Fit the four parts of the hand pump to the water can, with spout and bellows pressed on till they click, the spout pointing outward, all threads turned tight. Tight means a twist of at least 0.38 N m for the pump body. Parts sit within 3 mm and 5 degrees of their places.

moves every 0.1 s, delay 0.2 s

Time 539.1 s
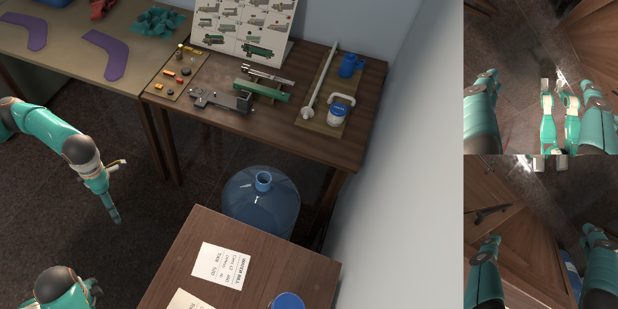C555 R416724293500600500452500588126t500425646i512574647m488574647e453674227 L410718366499600500547500412126t500575645i512426647m488426647e349674407

hold
R500492500
R500480500
R500466500e505475505
R500452501e507458505
R500446500e505453505
R499447500e502452503
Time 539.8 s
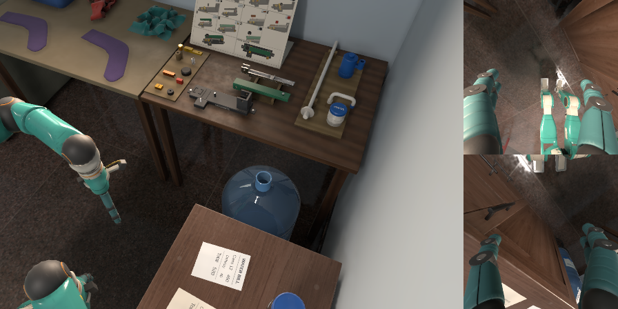C555 R416712293500600500452500588126t500425646i512574647m488574647e454668229 L410718366499600500547500412126t500575645i512426647m488426647e349674407

R500456500e500462501
R500470500e499477501
R500484500
hold
hold
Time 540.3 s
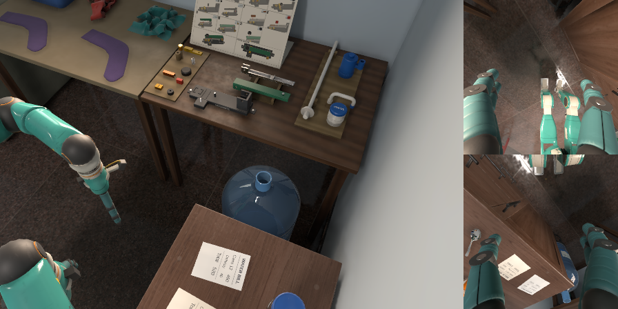C555 R416689293500600500452500588126t500425646i512574647m488574647e455647230 L410718366499600500547500412126t500575645i512426647m488426647e349674407

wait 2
R500499500 L500499500
R500494500e499499500 L500493500e499492500
R500485500501500499500e498493500 L501484500500500499500e498482499
R500478500e496485499 L501477501e498474498
R500473500e495481499 L500473500501500500500e498471498
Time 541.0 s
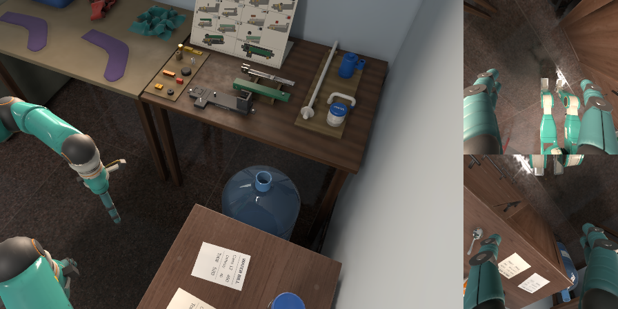C555 R416687293500600500452500588126t500425646i512574647m488574647e455646230 L410717366499600500547500412126t500575645i512426647m488426647e349673407

R500471500e495478499 L500471500e498470497
R500477500500500499500e494479497 L500476500500500499500e496473497
R500481500e493481496 L500480500e495474496
R500481500500500500500e492481495 L500481500e495473495
R500484500500500501500e491483494 L499485500500500501500e495474494
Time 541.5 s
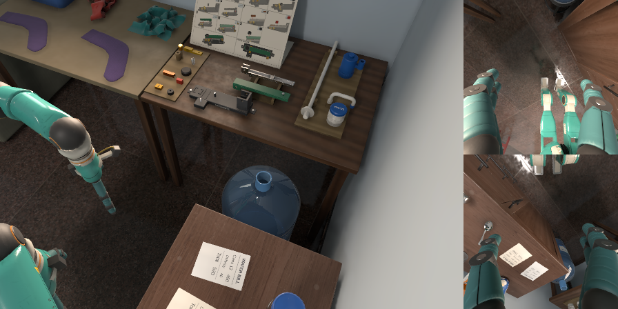C555 R416673293502600501452500588126t500425646i512574647m488574647e452635230 L410702366501600501547500412126t500575645i512426647m488426647e348657405

R500494500499500502500e492490494 L499495499499500502500e495481493
R500501500e496499497 L499503499
R500503500 L499505500
hold
hold
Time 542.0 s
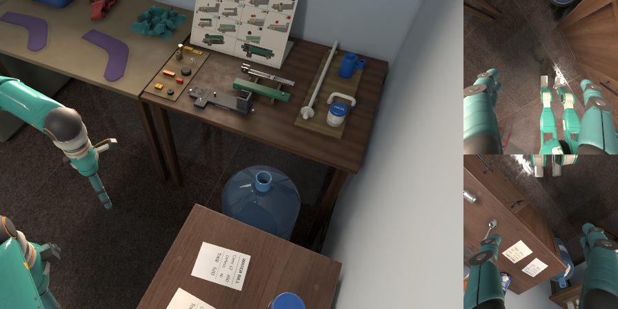C555 R416667293500600500452500588126t500425646i512574647m488574647e448628227 L410697366500600500547500412126t500575645i512426647m488426647e346646402

hold
hold
B501502498
B503504496
B504507493
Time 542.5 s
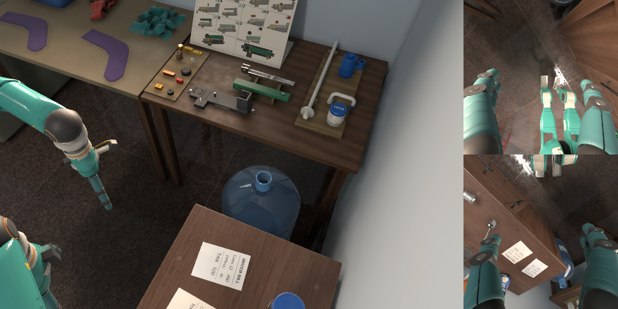C555 R416667293500600500452500588126t500425646i512574647m488574647e448629228 L410697366500600500547500412126t500575645i512426647m488426647e346647403

B505509491
B507511489
B509514486
B510516484
B511518482
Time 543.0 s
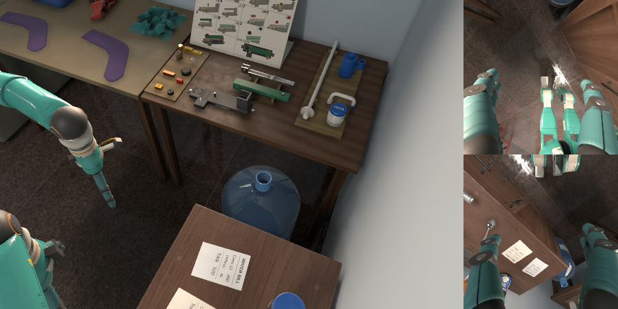C555 R417667295500600500454500589126t500425646i512574647m488574647e447629229 L413697368500600500545500411126t500575645i512426647m488426647e350647407

B513520480
B514522477
B515524475
B516526474
B517528472
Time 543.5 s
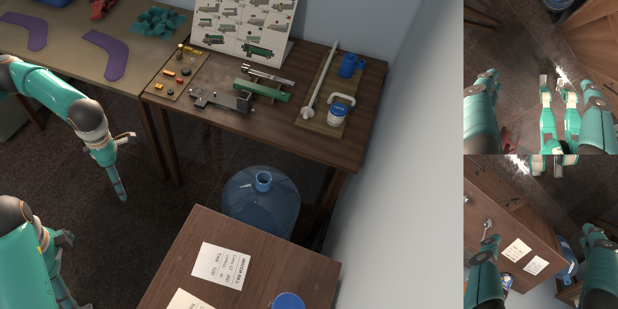C555 R419667300500600500460500592126t500425646i512574647m488574647e445629232 L420697373500600500539500408126t500575645i512426647m488426647e361647417

B519529470
B520530469
B521532468
B521533466
B522534465
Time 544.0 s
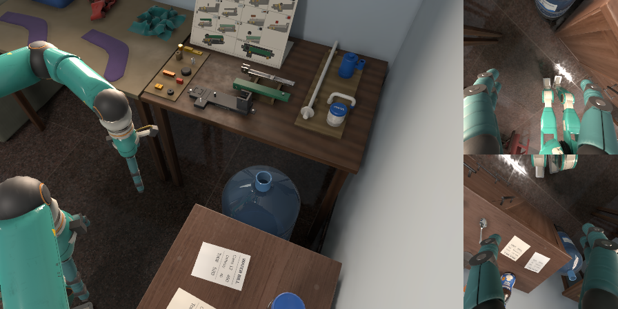C555 R424667308500600500472500596126t500425646i512574647m488574647e442629238 L433697381500600500528500404126t500575645i512426647m488426647e378647430

B523536464
B524537463
B524537462
B524537461
B525537461
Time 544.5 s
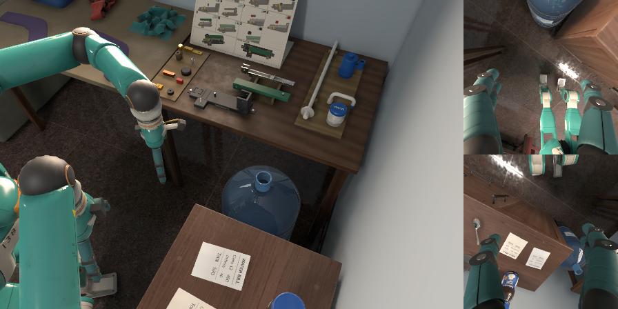C555 R430667317500600500483500599126t500425646i512574647m488574647e438629245 L448697388500600500516500401126t500575645i512426647m488426647e402647445

B525538461
B525539461
B525539460
L500500500 B525538461
B525538461
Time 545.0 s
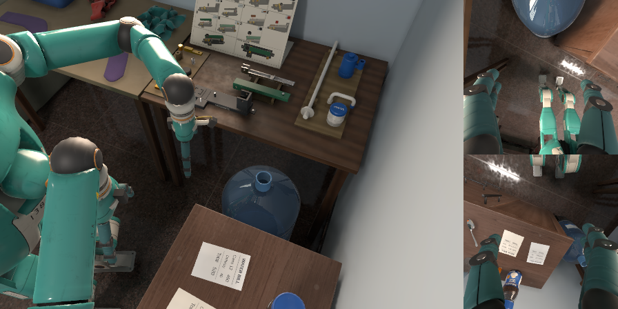C555 R439667326500600500500500600126t500425646i512574647m488574647e436629253 L469697393500600500499500400126t500575645i512426647m488426647e431647456

B524537461
B524537462
B524537463
B523536463
B522535464
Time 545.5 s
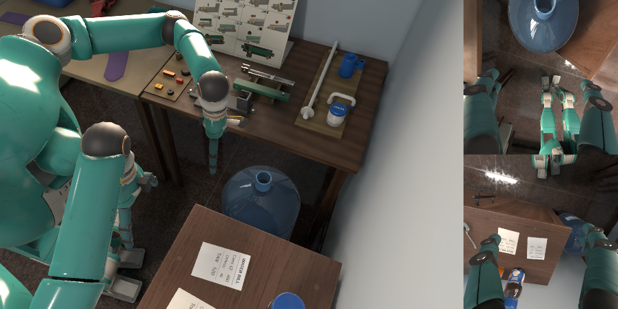C555 R448667333500600500514500599126t500425646i512574647m488574647e435629262 L487697395500600500485500401126t500575645i512426647m488426647e460647463

B522533466
B521532467
B520531468
B519530470
B518528472
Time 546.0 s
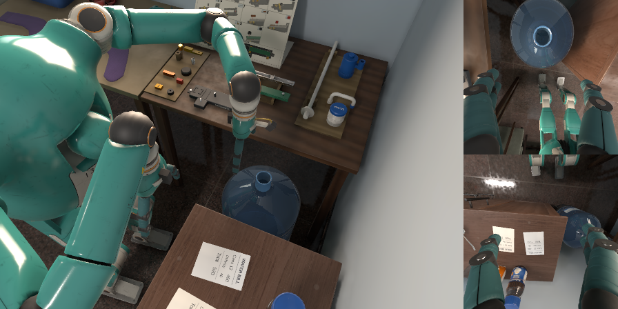C555 R459667339500600500528500596126t500425646i512574647m488574647e436629270 L507697394500600500471500404126t500575645i512426647m488426647e488647466

B516526473
B515524475
B514522477
B513521479
B512519481
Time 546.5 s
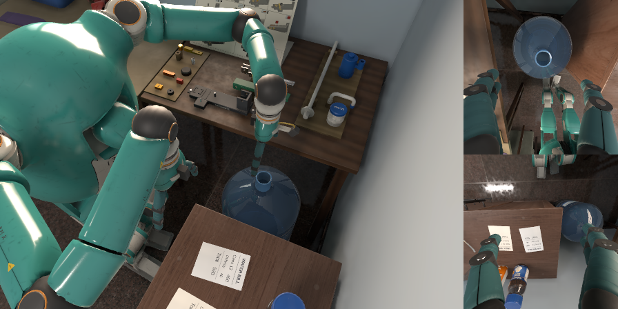C555 R467667342500600500539500592126t500425646i512574647m488574647e436629276 L521697392500600500461500408126t500575645i512426647m488426647e510647465

B510516484
B509514486
B507512488
B506510490
B504507493
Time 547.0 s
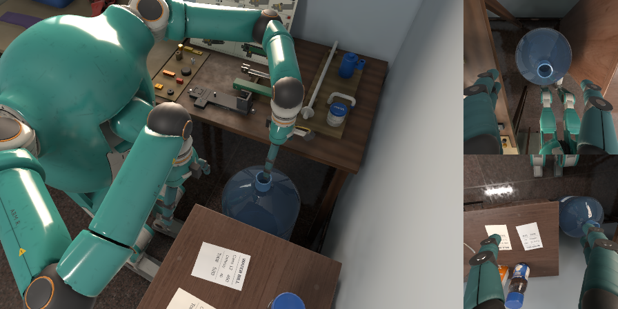C555 R473667343500600500545500589126t500425646i512574647m488574647e438629280 L530697390500600500454500411126t500575645i512426647m488426647e524647463

B503505495
hold
hold
hold
R500499499t500505500i500495500m500495500 L503500506500497500500t500495500i500505500m500505500
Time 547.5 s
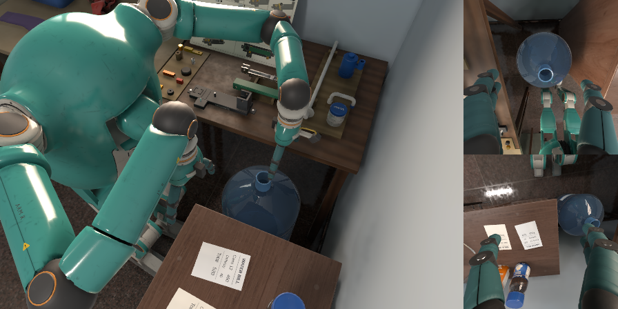C555 R475667344500600500547500588126t500425646i512574647m488574647e438629281 L533697389500600500452500412126t500575645i512426647m488426647e529647463

R501498499t500512500i500488500m500488500e498492499 L506501513500493500500t500488500i500512500m500512500
R502497498500501500500t500511500i500489500m500489500e496488498 L509502520500489500500t500488500i500512500m500512500
R502497497t500510499i500490499m500490499e496489498 L513503527500486500500t500490500i500511500m500511500
R502497497500501500500t500507499i500489499m500489499e496490498 L516503533500483500500t500493500i500511500m500511500
R501497497500501500500t500506500i500489500m500489500e496490499 L518504537500480500500t500495500i500511500m500511500
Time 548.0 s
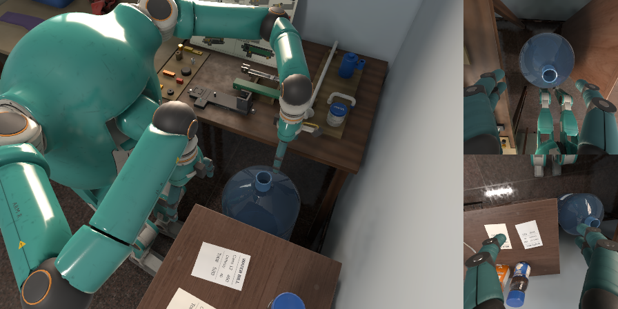C555 R475667343500600500548500588110t500435646i512563647m488563647e437626281 L535698394500600500461500408111t500565646i512437647m488437647e528646468

R502495497500501500500t500506500i500488500m500488500e496489499 L519503540500478500500t500495500i500511500m500511500
R503496496500502500500t500506500i500487500m500487500e497490499 L519503541500478500500t500494500i500511500m500511500
R503496495t500508500i500488500m500488500 L520504541500478500500t500492500i500511500m500511500
R503494495500501500500t500508500i500495500m500495500 L520504541500478500500t500491500i500510500m500510500
R503493495500502500500t500509500i500495500m500495500 L520503541500478500500t500491500i500505500m500505500
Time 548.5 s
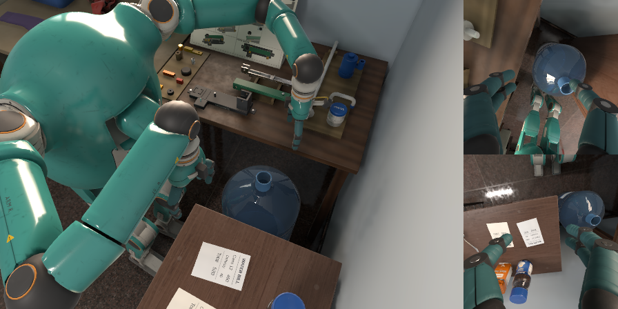C555 R476665342500600500549500587086t500445646i512548647m488548647e435620280 L544699412500600500494500400088t500556646i512451647m488451647e523643486

R503494495500502500500t500509500 L520504541500478500500t500491500i500503500m500503500
R503495495500502500500t500499500i500499500m500499500 L520504541500478500500t500492500
R503495495t500509499i500491499m500491499 L520503541500478500500t500494499i500509499m500509499
R503495496500501500500t500503500i500499500m500499500 L520503541500478500500t500498500i500501500m500501500
R503496496500502500500t500505500 L520504541500478500500t500499500i500499500m500499500
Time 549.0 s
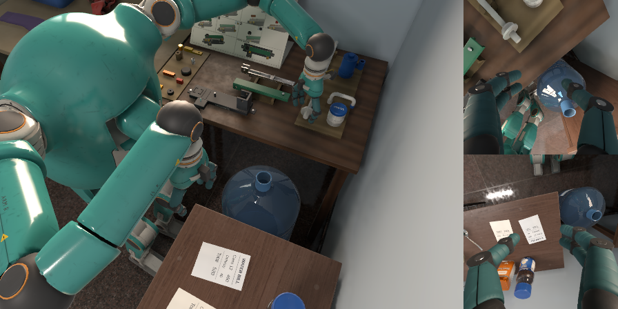C555 R478661339500600500553500585064t500457646i512538647m488538647e434619279 L556702437500600500540500408063t500542646i512462647m488462647e515637500

R502496496 L519504541500478500500
R502496497500501500500 L519504540500478499500
R502497498 L519503539500479499500
R501498498500501500500 L517503536501481500500
R501498498 L515502530500484500500
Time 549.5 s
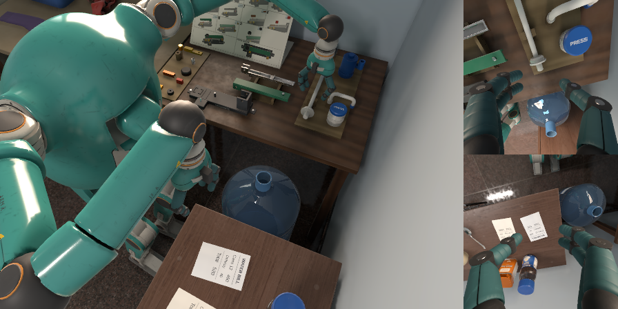C555 R480659337500600500555500584058t500461645i512537646m488537646e433617279 L566703458500600499572500430059t500539646i512463647m488463647e510633507

R501498498 L511503524500487500500
R501499498 L508502517501491500500
L505501510500495500500
R500500499 L503500504500497500500
hold
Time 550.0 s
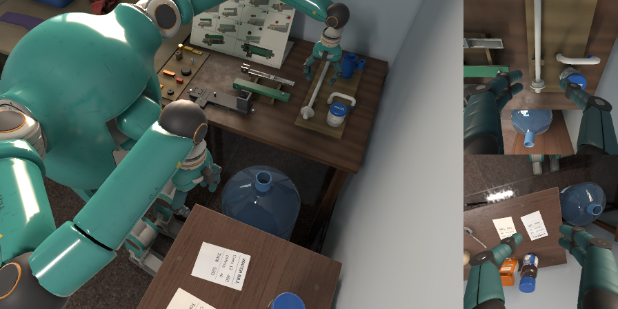C555 R480658336500600500556500583058t500461645i512537646m488537646e433617279 L574705475500600500590500456059t500539646i512463647m488463647e509632509

L500500500
hold
hold
Rt500505500i500495500m500495500 L502508507t500491500i500508500m500508500
L504517515t500488500i500512500m500512500
Rt500505500i500495500m500495500 L506526522t500488500i500512500m500512500
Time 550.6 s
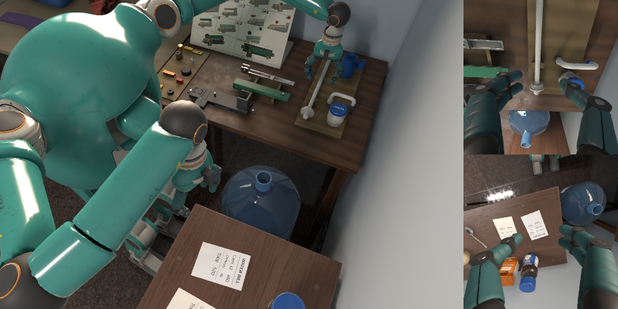C555 R480658335500600500556500583058t500461645i512537646m488537646e433617279 L575705477500600500591500460059t500539646i512463647m488463647e509633509

Rt500504500 L507530525t500496499i500503499m500503499
Rt500513497i500491498m500491498 L505530521t500483495i500513497m500513497
Rt500505499i500496499m500496499 L504526516t500496499i500503499m500503499
Rt500498500i500501500m500501500 L503523509t500484495i500512497m500512497
Ri500504501m500504501 L502522505t500504502i500499501m500499501
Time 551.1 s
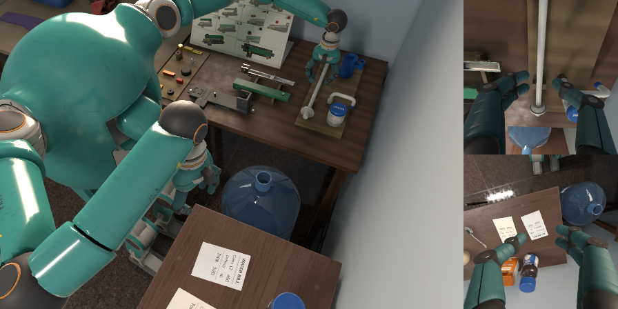C555 R480658335500600500556500583043t500470645i512530646m488530646e433617279 L578718488499600500591500460031t500524645i512476646m488476646e509639508

L501519502t500494498i500505499m500505499
Rt500498501 L500516500t500508503i500496502m500496502
L500509500
hold
hold
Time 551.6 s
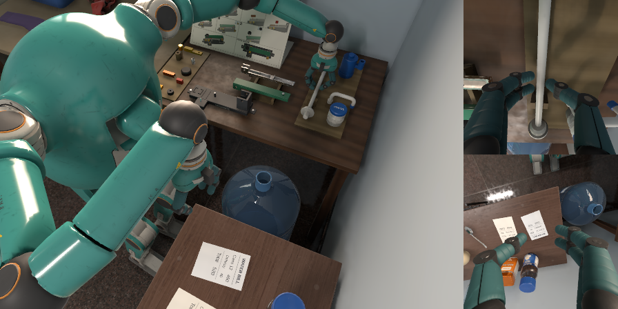C555 R480658335500600500556500583045t500469645i512531646m488531646e433617279 L579729491500600500591500459016t500516643i512483645m488483645e510646505

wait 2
Lt500495500i500504500m500504500
L500499501500501499500
Lt500495500i500505500m500505500
L500500500500499500500t500495500i500505500m500505500
Lt500495500i500504500m500504500
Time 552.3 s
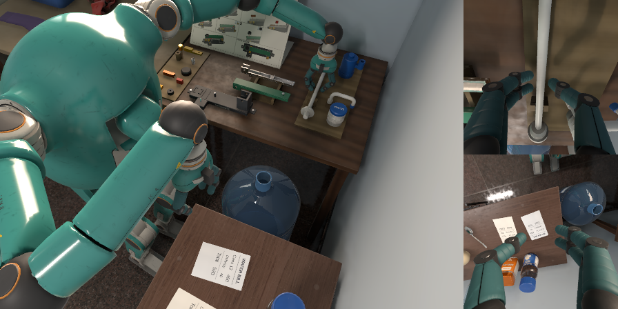C555 R480658335500600500556500583046t500468646i512531646m488531646e433617279 L579730491500600500591500459021t500519645i512481646m488481646e510646506

Lt500495500i500505500m500505500
Lt500495500i500505500m500505500
Lt500498499i500502499m500502499
Lt500493496i500505497m500505497
Lt500487494i500509496m500509496
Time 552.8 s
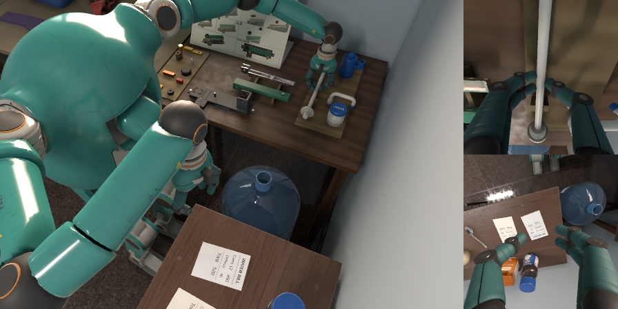C555 R480658335500600500556500583046t500468646i512531646m488531646e433617279 L579730491500600500592500460010t500514646i512487647m488487647e510646506

Lt500486494i500510496m500510496
L500498500
L500489500
L499480500
L498475498
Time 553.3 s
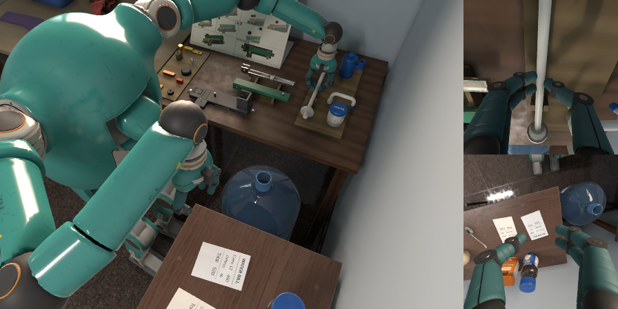C555 R480658335500600500556500583046t500468646i512531646m488531646e433617279 L578730491500600500591500460008t500513645i512487646m488487646e510646506

L497473495
L493469488
L488466480
R500500500 L484462473499500501500
L482459468497500502500
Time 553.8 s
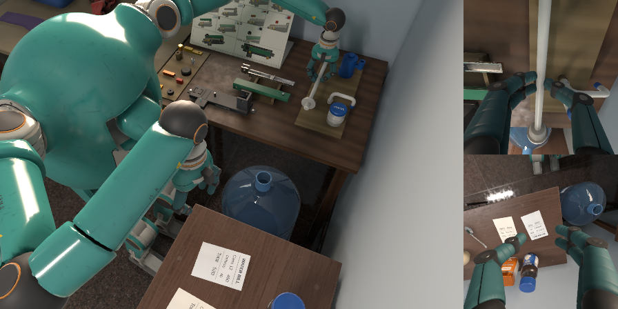C555 R480658335500600500556500583046t500468646i512531646m488531646e433617279 L577716488501600500592499460008t500513645i512487646m488487646e508637509

L480458465494500503500
L479459465491500504500
L479460465488501505500
L479462464487501506500
L479463463486500507500
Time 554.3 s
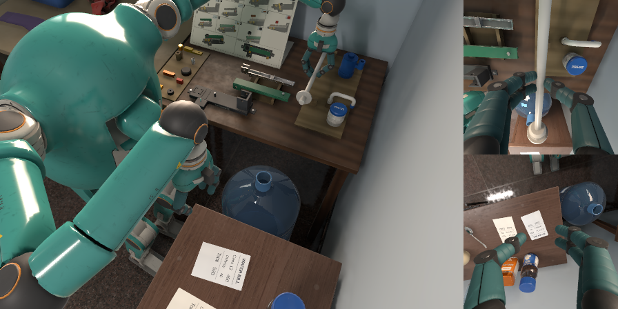C555 R480658335500600500556500583046t500468646i512531646m488531646e433617279 L567694470497600492592499460008t500513645i512487646m488487646e504624512

L478463462486500507500
L478464461486500507500
L478466461486500506500
L477468460487501506500
L476470458487501506500e503499497
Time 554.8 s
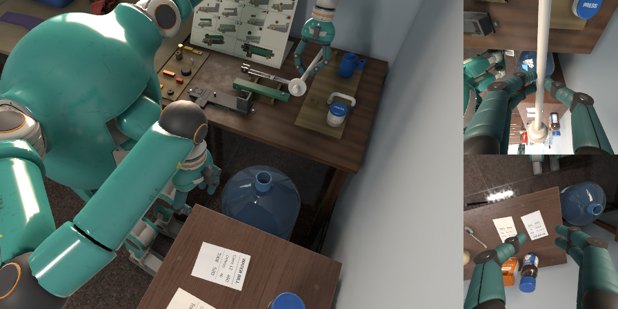C555 R480658335500600500556500583046t500468646i512531646m488531646e433617279 L553672447485593465592499460008t500513645i512487646m488487646e503618513

L476472457488500506500e504499496
L475473457489500505500e507503494
L474475456489500505500e510508492
L474478455489500505500e511509491
L474481453489500505500
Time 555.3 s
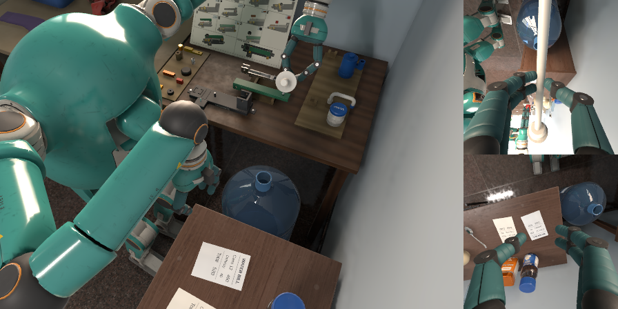C555 R480658335500600500556500583046t500468646i512531646m488531646e433617279 L540655422477581446591499460008t500513645i512487646m488487646e505618511

L474483453490500504500
L475484455490500504500
L478486461489500505500
L486492477484501507500
L495499492479501509500
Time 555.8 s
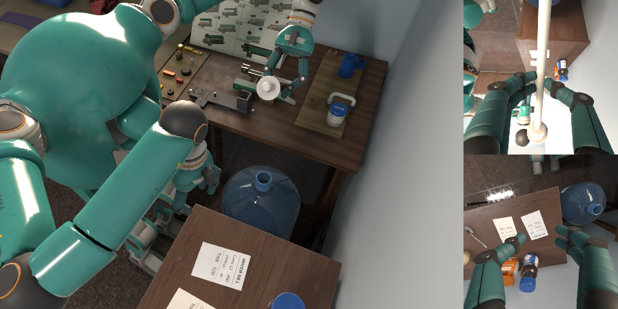C555 R480658335500600500556500583046t500468646i512531646m488531646e433617279 L525645397470567432592499460008t500513645i512487646m488487646e513625503

L500502500477500510500
L501503502477500511500
L501503501477500511500
L501503501478500510500
L501503501481500508500
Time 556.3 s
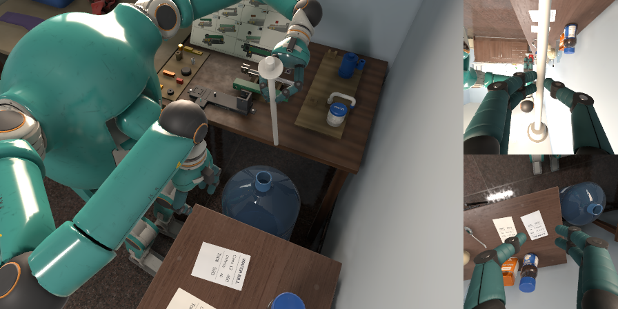C555 R480658335500600500556500583046t500468646i512531646m488531646e433617279 L523643392461529412591500459008t500513645i512487646m488487646e510638507

L501502501485500506500
L501501501492500503500
L500500500
hold
hold
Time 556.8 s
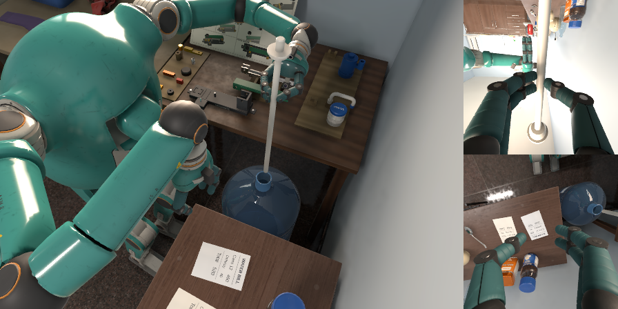C555 R480658335500600500556500583046t500468646i512531646m488531646e433617279 L523644393460501408592499460008t500513645i512487646m488487646e505657507

hold
L500507499499501501500
L499513498498501502500
L500518498499500502500
L500519499
L500522499500498500500
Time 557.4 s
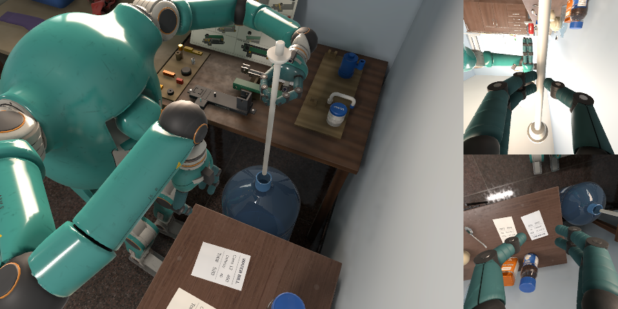C555 R480658335500600500556500583046t500468646i512531646m488531646e433617279 L523646392459499409591500459008t500513645i512487646m488487646e505660506

L500525499500497500500
L499533500500494500500
R501500501 L499540501500492500500
R507497509500499500500e508492506 L498545501500491500500
R514494518500498500500e516484513 L498547500500490500500
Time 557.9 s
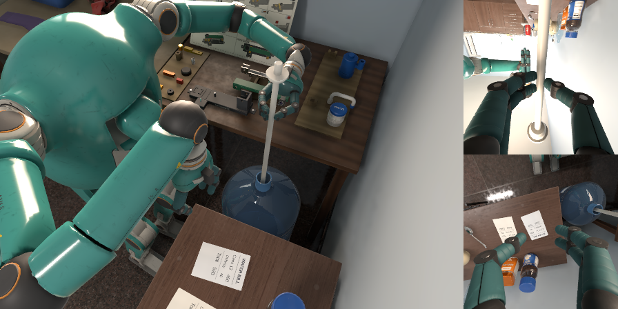C555 R480658335500600500556500583046t500468646i512531646m488531646e433617279 L523658392463498407593501463008t500513645i512487646m488487646e500667507

R522491528500496500500e528486522 L499547500500489500500
R529490537500495500500e537490530 L499546501500490500500
R533490542500494500500 L499545501500490500500
R535491544500494500500 L499541500501491500500
R535493545501494499500 L499531500501493500500
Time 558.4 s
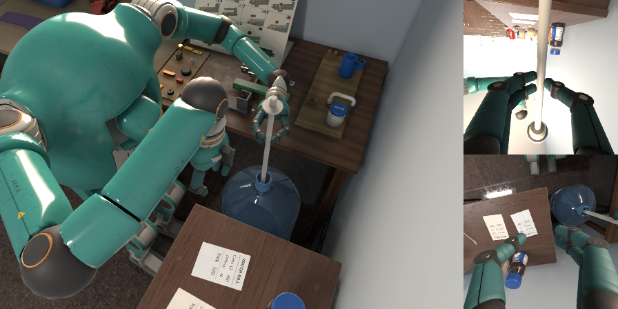C555 R490654347500600500551500586046t500468646i512531646m488531646e445611289 L522686392482498402598501482008t500513645i512487646m488487646e487681508

R535495545501494499500 L500520500500495500500
R536497545500494499500 L499510500
R535499544500494499500 L500503500
R532501541500494499500e519496549
R529502536500495499500e514496546
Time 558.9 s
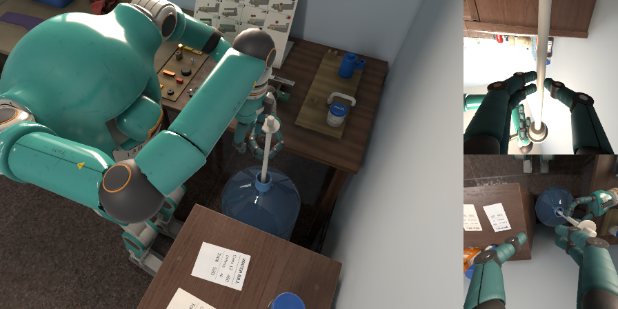C555 R507651370499600500542500591046t500468646i512531646m488531646e464609314 L522700392493498400600501493008t500513645i512487646m488487646e478689506

R522501526501496499500
R514501516501497499500
R506501507
R502500502
hold
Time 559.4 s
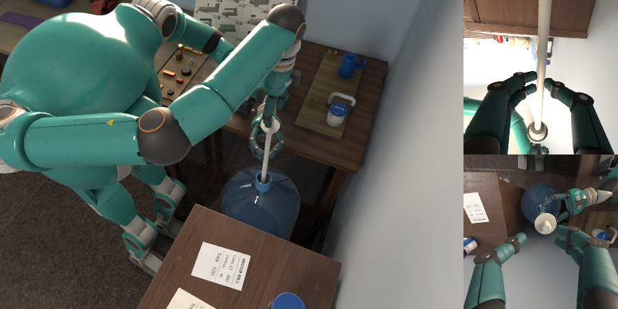C555 R522652389499600500533500595046t500468646i512531646m488531646e471608336 L522701392493498400600501493008t500513645i512487646m488487646e479689506

hold
hold
R499508502t500505500i500495500m500495500
R498515503
R498517503t500506500
R499515502t500506500i500496500m500496500
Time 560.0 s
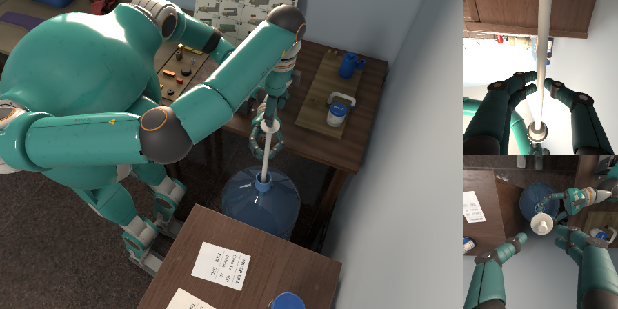C555 R523653390500600500533500595044t500469646i512530646m488530646e471609337 L522700392493498400600501493008t500513645i512487646m488487646e479689506

R500513501t500506500i500496500m500496500
R500510500t500506500i500496500m500496500
R500506500t500506500i500496500m500496500
R500502500t500506500i500496500m500496500
Rt500506499i500496500m500496500
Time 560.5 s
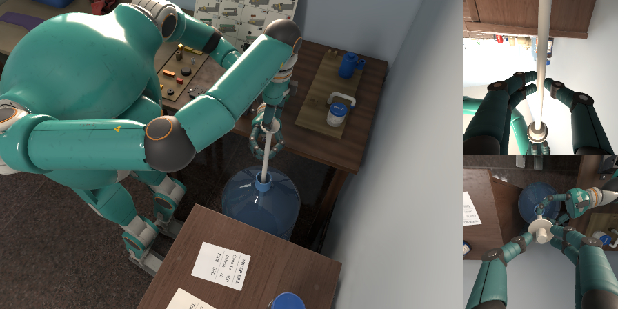C555 R522661391500600500532500595028t500478646i512523646m488523646e472613336 L522700392493498400600501493008t500513645i512487646m488487646e479689506

Rt500506499i500496500m500496500
R500500500t500505500i500496500m500496500
Rt500504500i500496500m500496500
Rt500504500i500496500m500496500
Rt500499500i500495500m500496500
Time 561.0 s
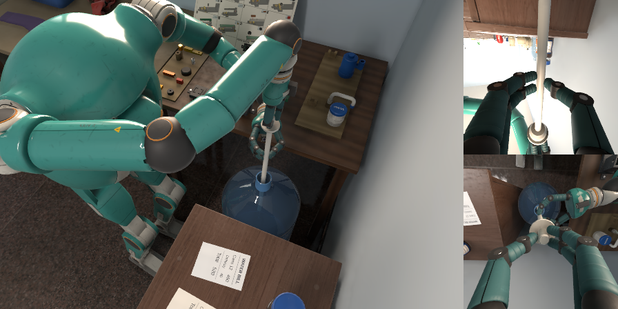C555 R522661391500600500532500595012t500487645i512517646m488517646e472614335 L522700392493498400600501493008t500513645i512487646m488487646e479689506

Rt500501500i500499500m500499500
Rt500507497i500496498m500497498
Rt500513494i500494497m500494497
Rt500514494i500491497m500492497
Rm500492497
Rt500511495i500490496
Rm500491497 Lt500493497i500506498m500506498
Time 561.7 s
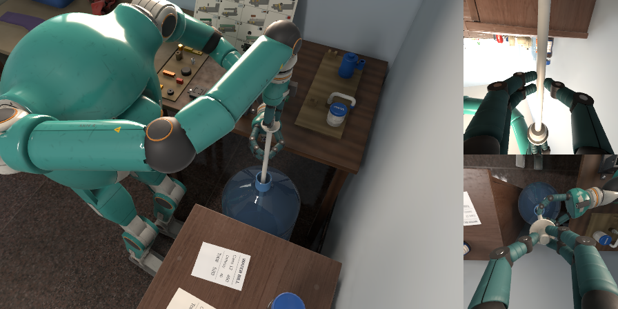C555 R522661391500600500532500595008t500490645i512515646m488514646e472614335 L522700392493498400600501493008t500513645i512487646m488487646e479689506

L500500501t500499500i500501500m500501500
Lt500501500i500499500m500499500
L500500501t500502500i500497500m500497500
L500498505t500503500i500496500m500496500
L501495515t500508500i500493500m500493500
L503492524t500516500i500485500m500485500
L505490529501500501500t500522500i500479500m500479500
